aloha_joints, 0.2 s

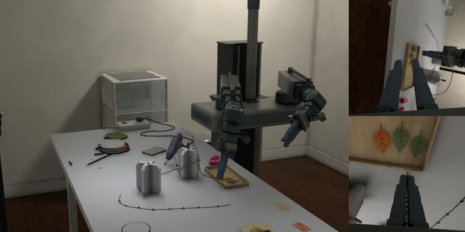R joints 25 87 87 -12 -85 64, 569 -470 784, 0 -22 -98, 100 1 0, 1. L joints -20 35 26 48 -58 -154, 550 -175 880, 28 -77 -57, 20 -53 82, 18. Torso joints 528. Camera 2071 -1219 1446, -91 34 -25, 35 93 -1
[-0.356, 0.035, 0.026, 0.831, -1.008, -2.684, 0.22, 0.445, 0.087, 0.087, -0.201, -1.476, 1.122, 0.02, 0.528]

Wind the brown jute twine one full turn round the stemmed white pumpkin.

[-0.356, 0.035, 0.026, 0.831, -1.008, -2.684, 0.22, 0.443, 0.088, 0.087, -0.202, -1.473, 1.123, 0.00, 0.528]
